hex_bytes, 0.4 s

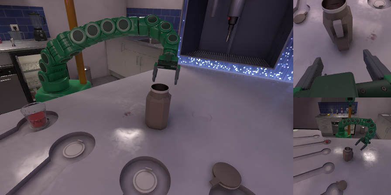R 98 281 672, -18 65 -74, -97 0 23, 94. Camera 1370, 2 49 87, 100 -4 0

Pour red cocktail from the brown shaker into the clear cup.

done
